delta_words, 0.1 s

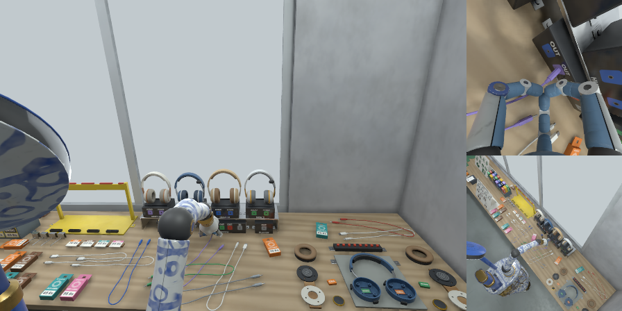R -130 738 997, 7 82 57, 90 -29 31, 4, tips 0 -11 131, 8 4 130, -8 5 130. Base. Camera 784, -1 33 94, 100 4 0

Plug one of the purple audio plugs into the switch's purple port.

R right 14 up 26 near 35 tipnear 2 cw 2 open 16t500493502i506504503m493504502
